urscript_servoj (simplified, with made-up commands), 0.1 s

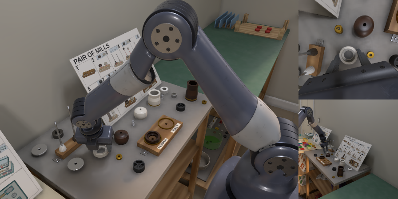R joints -19 51 83 -25 46 -84, 556 96 27, 15 -28 -95, -86 -50 1, 54. Torso joints 532. Base. Camera 95 489 648, 45 -68 -58, -83 -55 1
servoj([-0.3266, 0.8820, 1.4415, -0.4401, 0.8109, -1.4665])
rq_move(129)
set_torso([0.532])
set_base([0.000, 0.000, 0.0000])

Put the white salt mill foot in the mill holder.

servoj([-0.3031, 0.8080, 1.4730, -0.4161, 0.8454, -1.4918])
rq_move(152)
set_base([0.000, 0.000, 0.0001])
